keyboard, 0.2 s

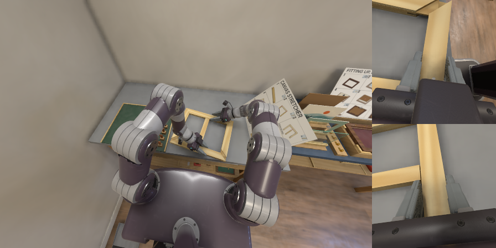R 197 715 541, -72 64 27, 35 -1 94, 40. L 114 716 290, 66 71 -26, -35 -1 -94, 40. Base. Camera 740, 0 83 56, 100 0 0

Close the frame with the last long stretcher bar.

R> x10 L> d2 w5 x10
